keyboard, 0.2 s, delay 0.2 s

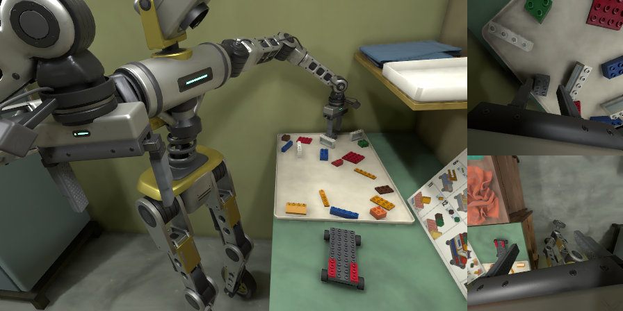R -169 209 271, 0 100 0, -100 0 2, 110. L 401 554 1095, -1 100 0, -82 0 -57, 48. Base. Camera 609, -5 51 86, 99 10 0

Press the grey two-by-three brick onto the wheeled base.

-
